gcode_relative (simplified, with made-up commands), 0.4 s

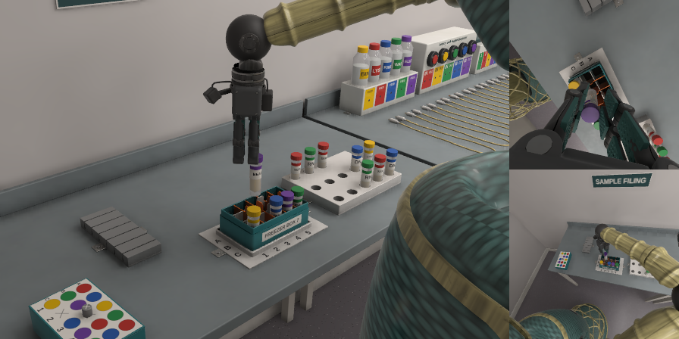R 675 -13 205, 0 1 -100, 85 -53 -1, 27. Base. Camera -213 491 669, 77 -46 -44, -50 -87 3

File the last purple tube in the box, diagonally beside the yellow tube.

G91 G1 X0.4 Y0.5 Z-8.6 A0.0 B0.0 C0.0 S21.5
